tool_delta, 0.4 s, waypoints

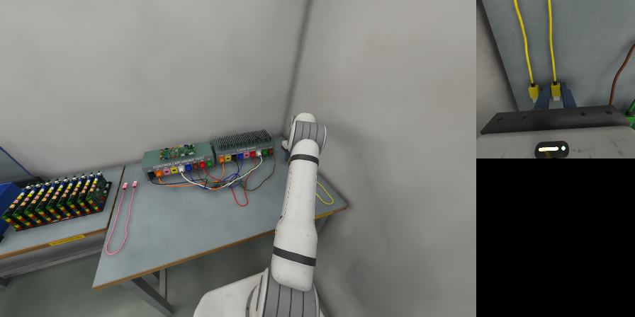R 294 629 762, -1 100 0, -95 -1 -31, 22. Base. Camera 644, 0 64 77, 100 0 0

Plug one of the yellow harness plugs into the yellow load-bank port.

R500500500500500500478 B500500500
